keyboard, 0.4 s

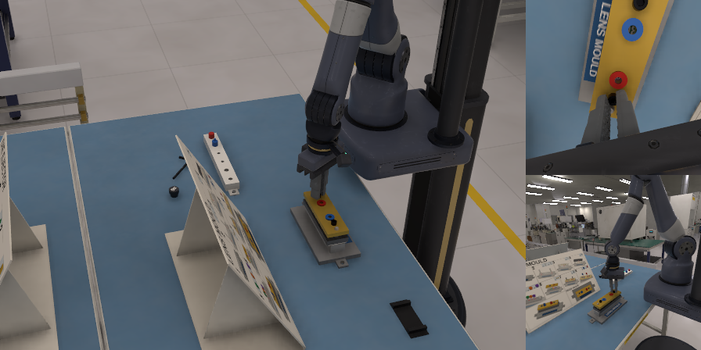R 139 1024 1372, -1 100 0, -67 0 -74, 11. Base. Camera 1910, 1 58 81, 100 -1 0

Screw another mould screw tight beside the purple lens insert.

> k1 e45 x11
